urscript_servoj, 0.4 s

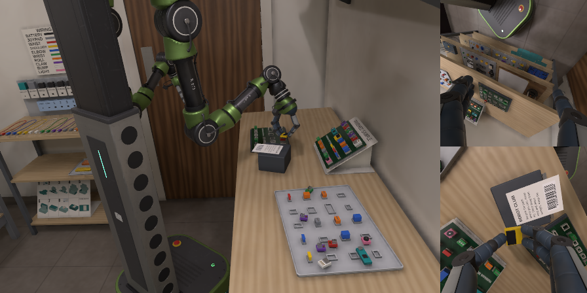R joints 20 -1 120 -35 -100 -124, 412 -400 139, 0 3 -100, -5 100 3, 23, tips 0 -20 144, 12 20 147, -12 20 146. L joints 6 -3 130 0 -100 -132, 441 190 187, 0 -48 -88, 68 64 -35, 126, tips 0 75 145, 12 -74 147, -12 -74 147. Torso joints 671. Base. Camera -617 -991 679, 66 61 -44, 64 -76 -10
servoj([0.3410, -0.0251, 2.0888, -0.6167, -1.7383, -2.1682]) # right
rq_move(209) # right
set_thumb([0.000, -0.020, 0.144]) # right
set_index([0.012, 0.020, 0.147]) # right
set_middle([-0.012, 0.020, 0.146]) # right
servoj([0.0969, -0.0584, 2.2637, -0.0052, -1.7539, -2.2982]) # left
rq_move(0) # left
set_thumb([0.000, 0.075, 0.145]) # left
set_index([0.012, -0.074, 0.147]) # left
set_middle([-0.012, -0.074, 0.147]) # left
set_torso([0.671])
set_base([0.000, 0.000, 0.0000])

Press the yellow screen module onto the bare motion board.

servoj([0.0504, 0.1010, 1.8275, -0.5893, -1.6181, -2.1105]) # right
rq_move(239) # right
set_thumb([0.000, -0.009, 0.141]) # right
set_index([0.012, 0.010, 0.143]) # right
set_middle([-0.012, 0.011, 0.144]) # right
servoj([0.0978, -0.0590, 2.2644, -0.0039, -1.7539, -2.2984]) # left
set_base([0.000, 0.000, 0.0004])
